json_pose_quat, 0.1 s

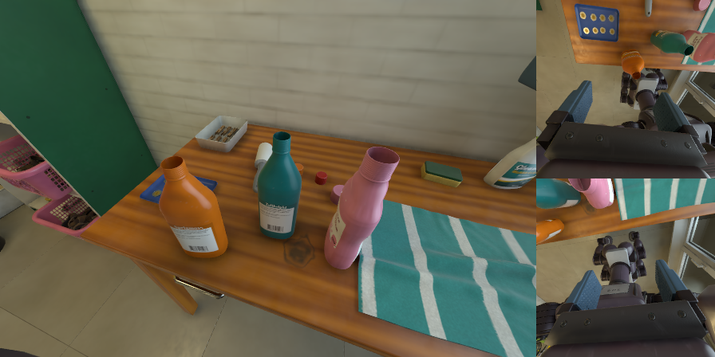R 455 -122 406, 0 0 -100, 2 -100 0, 84. L 560 294 450, 0 -6 -100, -9 -99 6, 94. Camera 318 26 428, 70 23 -67, 31 -95 0
{"right": {"position": [0.455, -0.122, 0.406], "rotation": [0.000, -1.000, -0.009, 0.000], "gripper": 0.084}, "left": {"position": [0.560, 0.294, 0.450], "rotation": [0.032, 0.999, -0.044, 0.002], "gripper": 0.094}}

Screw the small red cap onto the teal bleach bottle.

{"right": {"position": [0.499, -0.104, 0.393], "rotation": [0.000, -1.000, -0.031, 0.000], "gripper": 0.060}, "left": {"position": [0.572, 0.264, 0.420], "rotation": [0.123, 0.977, -0.174, 0.014]}}
